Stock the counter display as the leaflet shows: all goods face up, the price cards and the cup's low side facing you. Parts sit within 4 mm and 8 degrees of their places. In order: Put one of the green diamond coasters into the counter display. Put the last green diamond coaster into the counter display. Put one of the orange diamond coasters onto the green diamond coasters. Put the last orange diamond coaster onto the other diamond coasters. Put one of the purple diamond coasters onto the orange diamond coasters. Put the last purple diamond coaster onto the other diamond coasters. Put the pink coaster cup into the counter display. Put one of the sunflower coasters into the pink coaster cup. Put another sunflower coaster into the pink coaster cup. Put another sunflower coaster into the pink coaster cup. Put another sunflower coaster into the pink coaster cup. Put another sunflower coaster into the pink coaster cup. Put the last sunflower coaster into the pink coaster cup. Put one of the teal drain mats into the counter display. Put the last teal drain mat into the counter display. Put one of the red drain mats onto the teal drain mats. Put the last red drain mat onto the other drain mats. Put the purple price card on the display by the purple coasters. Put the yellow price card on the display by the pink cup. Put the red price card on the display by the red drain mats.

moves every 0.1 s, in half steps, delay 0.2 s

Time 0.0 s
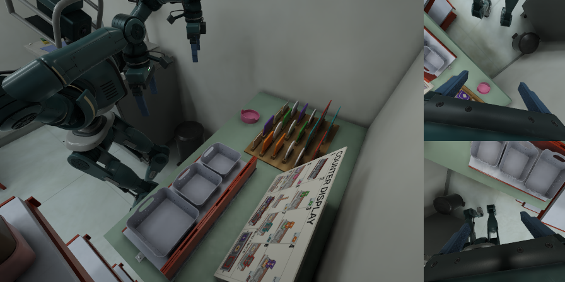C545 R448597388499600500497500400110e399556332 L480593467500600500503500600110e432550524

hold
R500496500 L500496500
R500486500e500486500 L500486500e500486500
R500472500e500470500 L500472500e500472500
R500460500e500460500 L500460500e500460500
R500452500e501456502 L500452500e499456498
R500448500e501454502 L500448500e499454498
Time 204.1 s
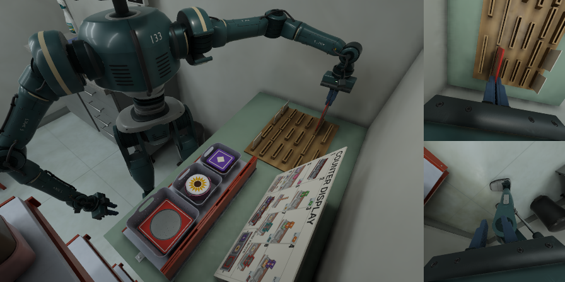C545 R373739370532591525456491589030e340616353 L617632432499600499419500559002e557566478

L407492439499476509500
L404496438497474510500
L403496436498474511500
L405496435498476511500
L405496435500476511500
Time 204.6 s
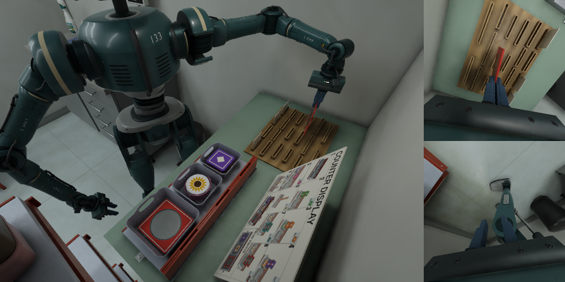C545 R373739370532591525456491589030e340616353 L593627416492600497409494540002e555565481

L405494435499476509500
L405494435497474510500
L404494438498474511500
L406494437498476511500
L408494436496476512500
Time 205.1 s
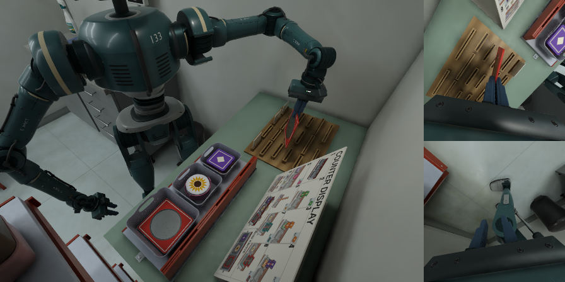C545 R373739370532591525456491589030e340616353 L568626399484599493403486518002e558566476

L406494437496474512500
Re500500500 L405494435497474514500e515500454
L405494435497476514500
L407492435497476514500
L406494437497474514500
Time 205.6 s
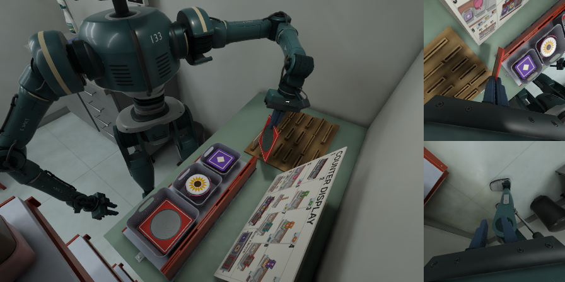C545 R373739371532591525456491589030e340616353 L543624383476596487403475497002e562567464

L406492437495474515500
L405492435496474517500
L405492435494476517500e503504428
L405492435494476517500e499504423
L407492435494474517500e497504424
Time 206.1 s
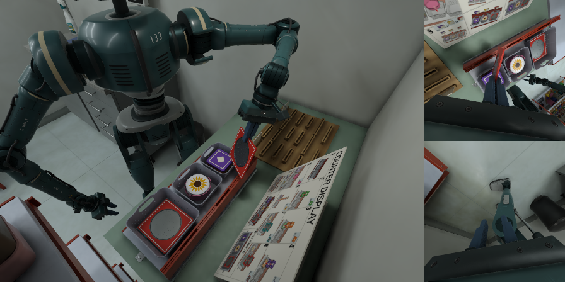C545 R373739370532591525456491589030e340616354 L517622366467592478411462476002e564569446

L407492435494474517500
L407490435492474518500
L407492435493474520500
L407492435493474520500
L406490433494474517500e469514413
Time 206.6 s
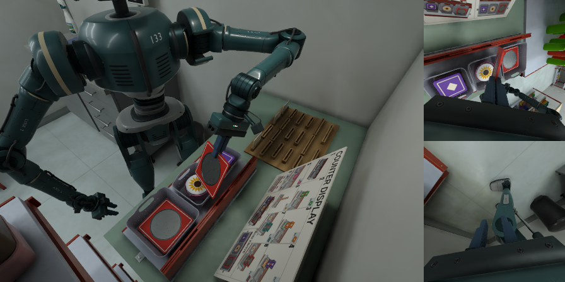C545 R373739370532591525456491589030e340616353 L492620349460584464425447459002e561572425

L408492432494474517500e461516412
L408496432492474518500e453524415
L414506436492476518500e450532425
L426532446493480515500
L446558458495484510500
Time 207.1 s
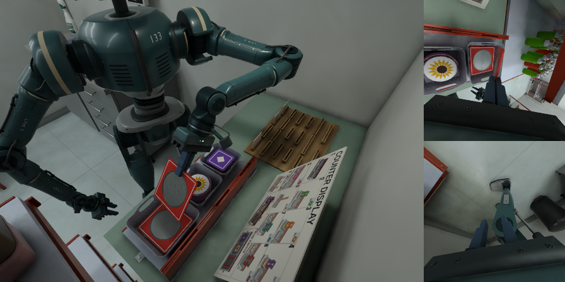C545 R373739370532591525456491589030e340616353 L467619331456575450446434448002e551577402

L472564476498490505500
L492554490499496503500
L504532499
hold
L502502499
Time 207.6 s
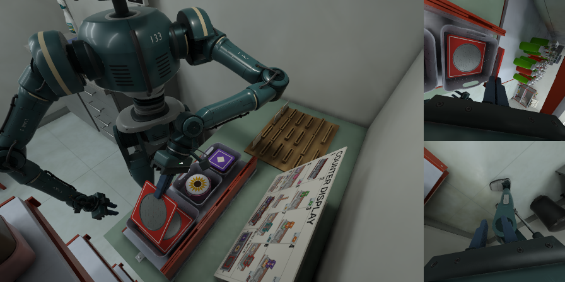C545 R373739370532591525456491589030e340616353 L457632324456571445456429445002e544589397

hold
L502504499
L502518499
L502536499500498500500e498516505
L501548502e493522505
L501550502e493522505
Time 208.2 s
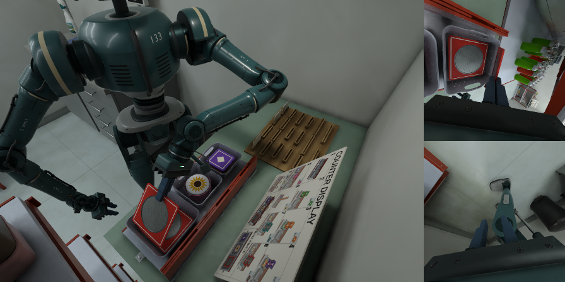C545 R373739370532591525456491589030e340616353 L457635324456571444456429445002e543591398

L503546501502500499500e493522505
L502534499e493518503
L500520500
hold
hold
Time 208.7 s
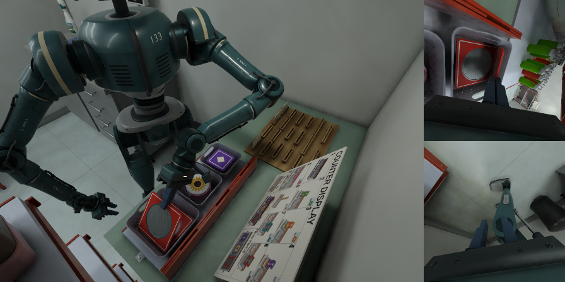C545 R373739370532591525456491589030e340616353 L457646324456571445457429444002e542596399

hold
L500502500502500499510
hold
hold
hold
L507506508
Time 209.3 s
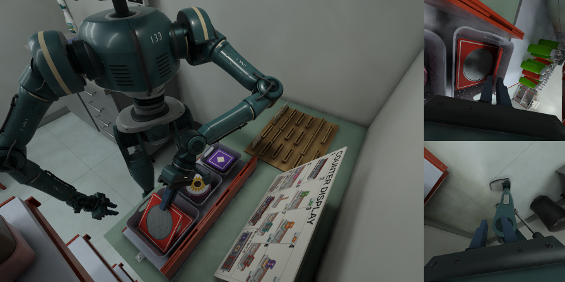C545 R373739371532591525456491589030e340616353 L457646324456571445457429444012e542596399

L520516525
L527526537
L530528540
L525504533e525494531
L519456521e525468514
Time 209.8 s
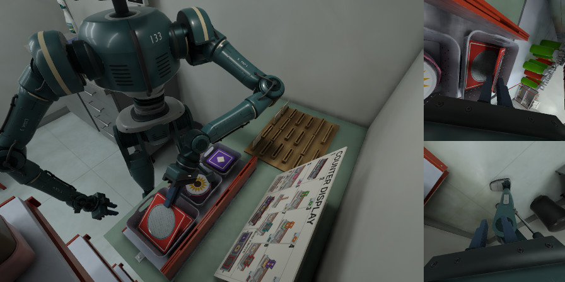C545 R373739370532591525456491589030e340616353 L461650329456571445457430444012e546598406

L512420510e526454505
L508410510e522450500
L505432509e515460501
L504466505e506478500
hold
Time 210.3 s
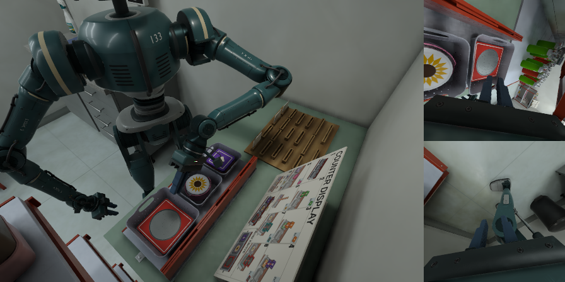C545 R373739371532591525456491589030e340616353 L465635334456571445457430444012e552588408

L500502500500500500500
hold
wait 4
L499500498
hold
hold
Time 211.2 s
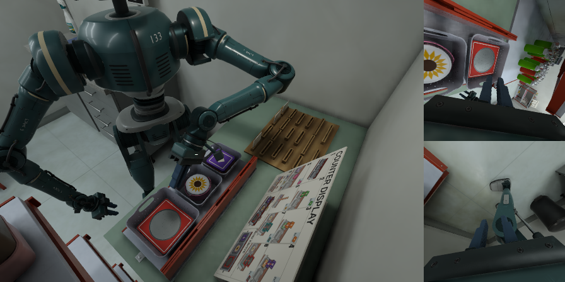C545 R373739370532591525456491589030e340616353 L466633334457571445457430444012e552587408

L500500500
L504502505499502498512
L520504525500508496500
L542506548501516491500
L562506569503526484500e542454567
L571508580502530482500e543444580
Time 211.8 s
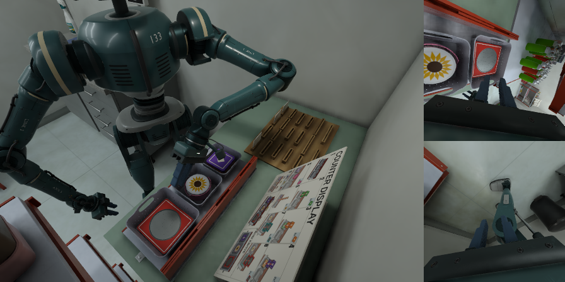C545 R373739370532591525456491589030e340616353 L470634339456573447451431446024e555585414

L575510585502532482500
L577512586504532482500
L577510586504532482500
L577510586504532482500
L577512586504532482500
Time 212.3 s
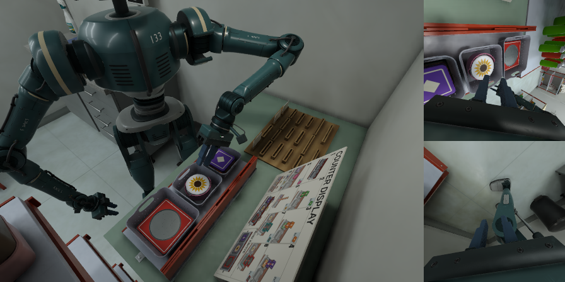C545 R373739370532591525456491589030e340616353 L490637361456581461427442463024e563573438

L580512587504534482500
L580512587504534482500
L580510587504532482500
L582512587504532482500
L582512587504532482500
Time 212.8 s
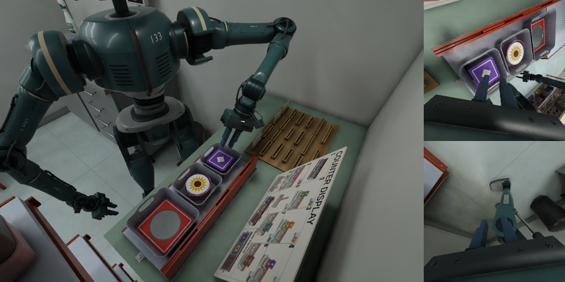C545 R373739370532591525456491589030e340616353 L511639384460588475411456485024e561569465

L582512587506532481500
L582510587505532479500
L582510587503532480500e462494570
Re499500498 L584510586504532482500e459498567
L584510586504532482500e460498558
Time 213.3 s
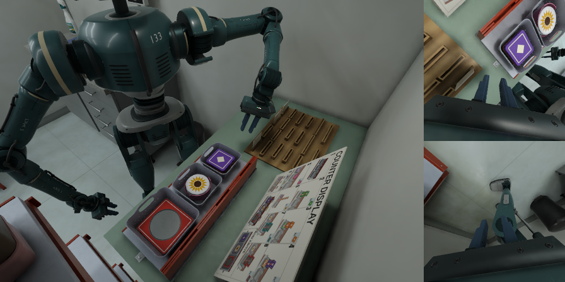C545 R373739370532591525456491589030e340616353 L532642406471595487405472512024e552566486

L583510584504532482500e461492551
L582510587504532482500e460494547
L581508585504532482500
L583508584503532480500
L582510582503532480500
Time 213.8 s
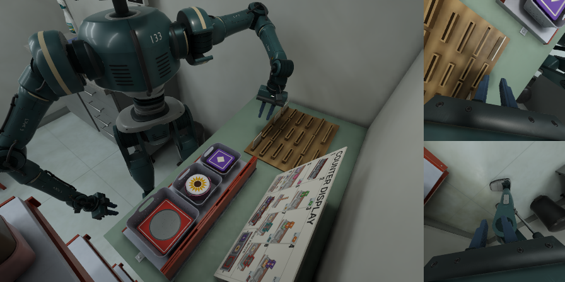C545 R373739370532591525456491589030e340616353 L554644429484599495409487539024e541565500

L579510579504532482500e472494523
L572512571504528483500e477500519
L551524549502518489500
L528534528502510493500
L511526511
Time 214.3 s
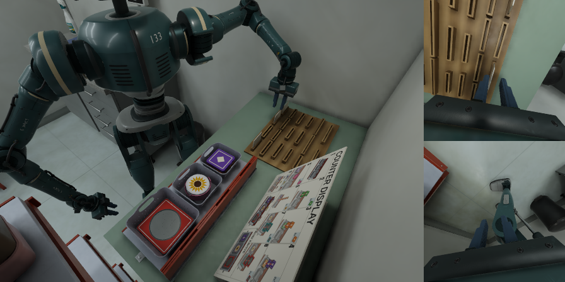C545 R373739370532591525456491589030e340616353 L573648448498600500420499560024e534563505

hold
hold
hold
hold
L499522498
L500542500498502501500
